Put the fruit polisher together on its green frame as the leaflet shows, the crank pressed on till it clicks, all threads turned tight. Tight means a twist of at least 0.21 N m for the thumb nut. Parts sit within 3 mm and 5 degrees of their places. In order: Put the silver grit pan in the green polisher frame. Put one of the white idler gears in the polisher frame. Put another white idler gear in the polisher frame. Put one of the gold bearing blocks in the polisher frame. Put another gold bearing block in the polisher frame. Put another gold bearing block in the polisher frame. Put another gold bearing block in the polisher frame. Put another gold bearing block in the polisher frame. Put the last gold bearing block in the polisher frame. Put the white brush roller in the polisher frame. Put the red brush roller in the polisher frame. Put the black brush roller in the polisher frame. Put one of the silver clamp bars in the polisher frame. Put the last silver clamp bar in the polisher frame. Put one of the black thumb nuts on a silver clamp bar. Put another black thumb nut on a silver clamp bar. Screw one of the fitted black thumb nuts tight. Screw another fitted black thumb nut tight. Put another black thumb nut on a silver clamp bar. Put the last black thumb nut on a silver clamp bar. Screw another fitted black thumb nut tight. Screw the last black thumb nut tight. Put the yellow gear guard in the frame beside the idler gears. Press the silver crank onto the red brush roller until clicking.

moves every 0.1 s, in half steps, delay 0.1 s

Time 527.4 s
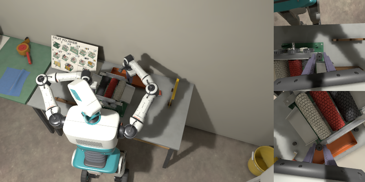C558 R491925532500600500436500577033e531859468 L417925497500600500400500499034e343867491

R500502500500408500500 L500500500500396500500e499482496
R500500500500408500500 L500500500500398500500
R500500500500408500500 L500498500500398500500
R500500500500408500500 L500500500500396500500
R500500500500428500500 L500500500500396500500
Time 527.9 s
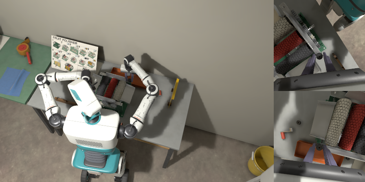C558 R491925532500600500400500509033e531861469 L417925497500600500437500422034e343864490

R500500500500466500500e498496500 L500500500500396500500e496486497
L500500500500396500500
L500500500500398500500
L500500500500398500500e499480494
L500500500500396500500
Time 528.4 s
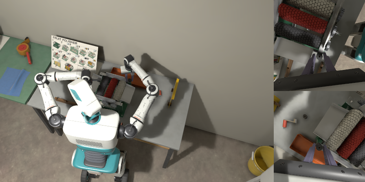C558 R491925532500600500401500485033e531861469 L417925497500600499529499404034e343861490

L500500500500396500500
L500500500500396500500
L500500500500396500500
L500500500500398500500
L500500500500398502500e503478494
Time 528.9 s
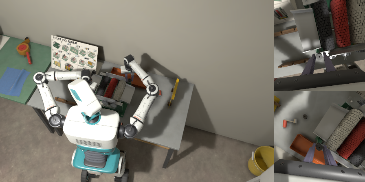C558 R491925532500600500401500485033e531861469 L417925497501600500598499481034e342856488

L500500500500396502500
L500500500500396500500
L500500500500396500500
L500500500500420500500
L500500500500462500500
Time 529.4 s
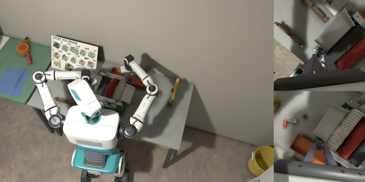C558 R491925532500600500401500485033e531861469 L417925497501600500575500566034e343852487

hold
hold
R500500500500500500467 L500500500500500502466
hold
hold
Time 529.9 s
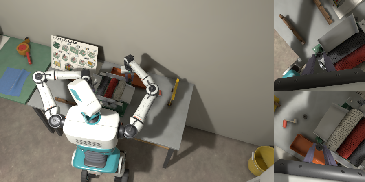C558 R491925532500600500401500485033e531861469 L417925497500600499572500570034e343852487

hold
hold
hold
R500500500500522500500 L500500500500524498500
R500500500500564500500 L500500500500566498500e498508502
R500500500500594500500 L500500500500594498500
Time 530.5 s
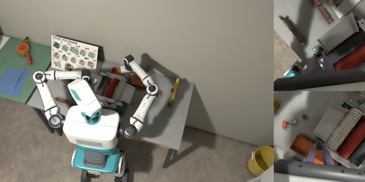C558 R491925532500600500400500492025e531861469 L417925497500600499577500564025e343852487

R500500500500604500500 L500500500500602498500
R500500500500604500500 L500500500500604498500
R500500500500604500500 L500500500500604498500
R500500500500604500500e494486499 L500498500500604498500e498512502
R500500500500604500500 L500498500500604498500
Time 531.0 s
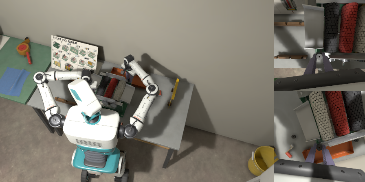C558 R491925532500600500435500576025e531859468 L417925497500600500597500476025e343857488

R500500500500604500500 L500498500498604498500
R500500500500606500500 L500498500498604498500
R500500500500606500500 L500498500498602498500e498510502
R500500500500604500500 L500498500498602500500
R500500500500604500500 L500498500498604500500
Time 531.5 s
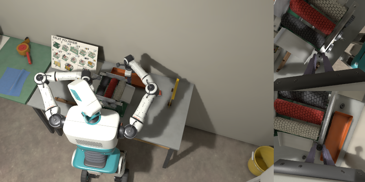C558 R491925532500600500528500596025e530856468 L417925497500600500534500406025e343860489

R500500500500604500500e492484501 L500498500498604500500
R500500500500604500500 L500498500498604500500
R500500500500604500500 L500498500498604500500
R500498500500604500500 L500498500498604500500e500510502
R500498502500604500500 L500498500498602500500
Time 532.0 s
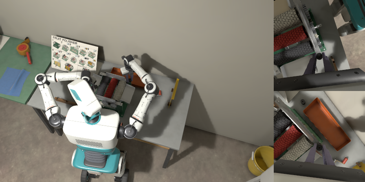C558 R491925532500600500595500530025e529853467 L417925497500600501440501420025e343864490

R500498502500604500500 L500498500498602500500
R500498500500604500500e492482497 L500498502498604500500
R500498500500604500500 L500498500500604502500
R500498500500606498500 L500498502500604500500
R500498500500606500500 L500498502500604500500e504508503
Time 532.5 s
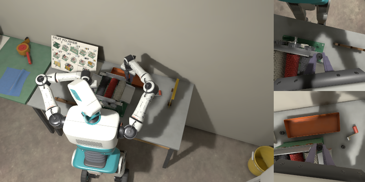C558 R491925532500600500571500429025e527849467 L417925497501600500401501514025e343869491

R502498500500604500500 L500498502500604500500
R502498500500604498500 L500498502500604500500
R502498500500604500500 L500498500500604500500
R502498500500604500500e482482497 L500498500500580500500e502500502
R502498500500604498500 L500498500500538500500
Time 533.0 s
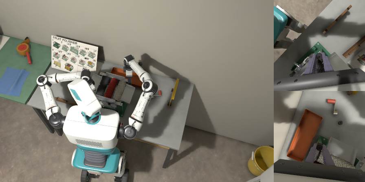C558 R491925532499600500490500401025e525845466 L417925497500600500448501586025e343871492

R502498500500580498500
R502498500500538500500
R502498500500510500500 L502498500500500500500
hold
hold
